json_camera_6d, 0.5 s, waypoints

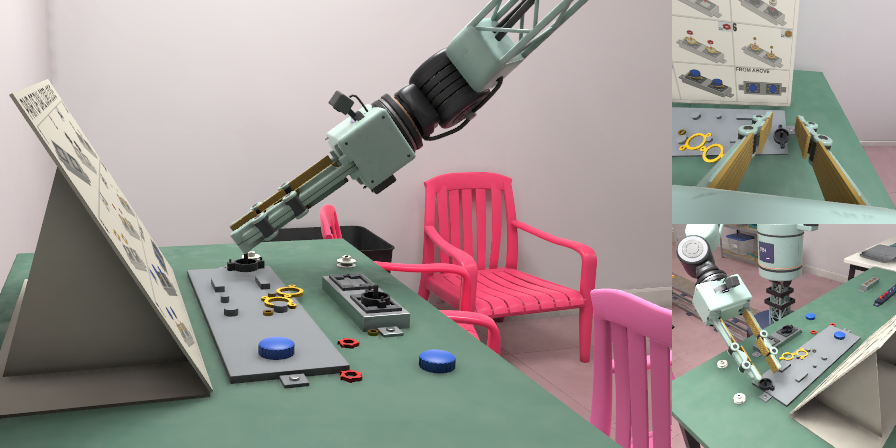R -118 8 1065, -81 58 0, -15 -20 97, 46. Camera 293, 2 -98 -21
{"arm": {"position": [-0.118, 0.008, 1.065], "rotation": [-0.562, -0.788, -0.253, -0.149, -0.204, 0.967], "gripper": 0.046}}

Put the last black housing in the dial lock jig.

{"arm": {"position": [-0.119, 0.010, 1.065], "rotation": [-0.561, -0.788, -0.254, -0.148, -0.206, 0.967], "gripper": 0.016}}
